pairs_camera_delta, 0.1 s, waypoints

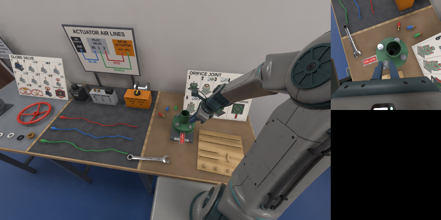R 138 48 702, -39 47 79, 40 -69 61, 18. Base. Camera 741, 0 -66 -75

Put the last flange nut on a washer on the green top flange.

position x=+0 y=+3 z=+3 rotation rx=+0.0 ry=-0.3 rz=-0.3 grip=-18 | base forward=+0 left=+0 turn_left=+0.0
